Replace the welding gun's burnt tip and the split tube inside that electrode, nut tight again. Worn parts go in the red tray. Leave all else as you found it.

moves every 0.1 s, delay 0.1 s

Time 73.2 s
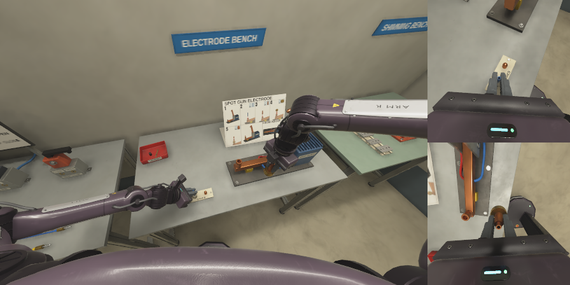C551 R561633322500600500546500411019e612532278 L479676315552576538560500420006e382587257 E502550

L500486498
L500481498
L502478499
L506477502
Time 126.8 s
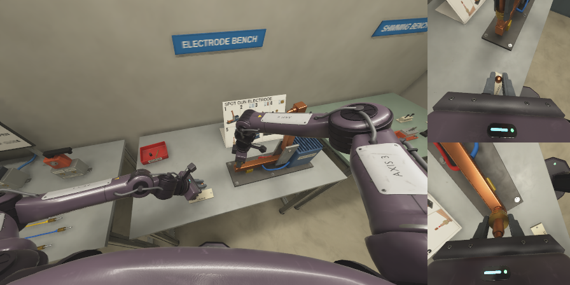C551 R535665348500600500466500406041e580556302 L490658316553577537557500418015e384585263 E502550

R501499498501554501500
R501499497501554501500
R500499497500555500500
R500499497500555500500
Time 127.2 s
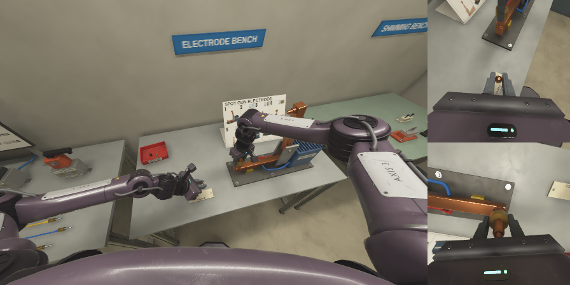C551 R535665348500600500408500462040e583563300 L490658316553577537557500418015e384585263 E502550

R500499498500555500500
R500499498500555500500
R500499498500555500500e497509499
R500499498500555500500
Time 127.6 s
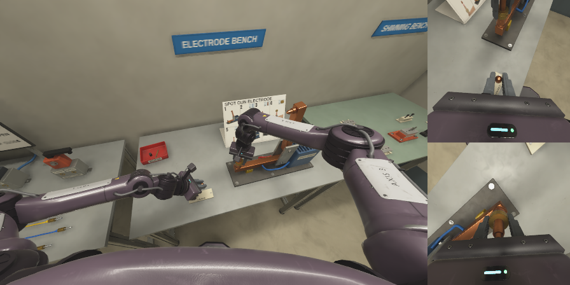C551 R535665348501600500410501543040e583569299 L490658316553577537557500418015e384585263 E502550

R500499498500555500500
R500499498500554500500e497506499
R500499497500555500500e497502500
R500499498500555500500e498499500
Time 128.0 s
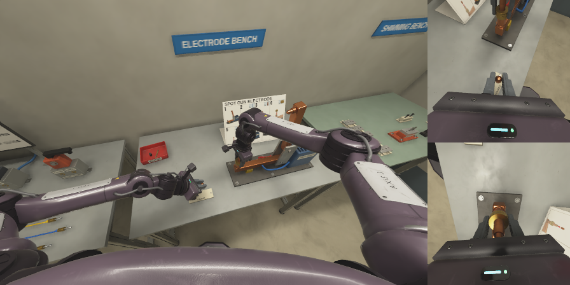C551 R535665348500600499471501596040e583572298 L490658316553577537557500418015e384585264 E502550

R500499498501555500500
R500499498501555500500e498502500
R499499498501555501500e498501501
R499499498501555501500e499499501
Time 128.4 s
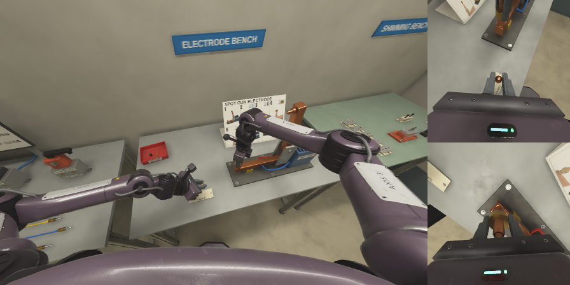C551 R535665348500600499543501590040e583573298 L490658316553577537557500418015e384585263 E502550

R499499498501555501500
R500499498501555500500e499501500
R500499498501555500500e498499501
R500499498501555500500
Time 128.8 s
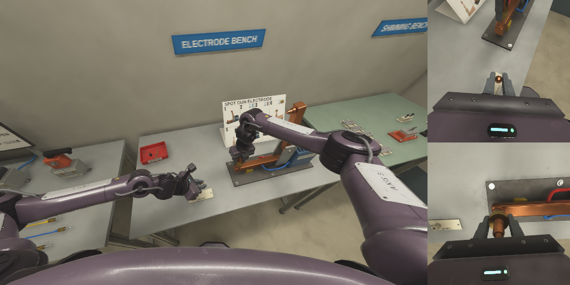C551 R535665348499600500598501518040e584573297 L490658316553577537557500418015e384585264 E502550

R500499498500551500512
R500499498500531500500
R499499498501511500500
hold
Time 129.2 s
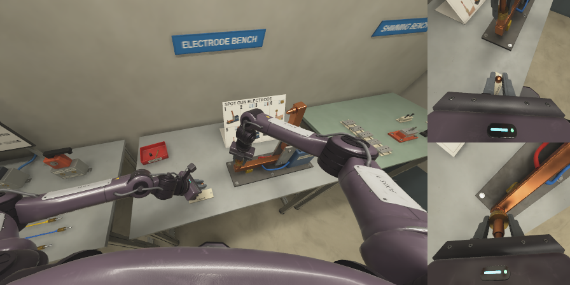C551 R535665348500600500592500461040e584576297 L490658316553577537557500418015e384585264 E502550

R500499498
hold
hold
hold
hold
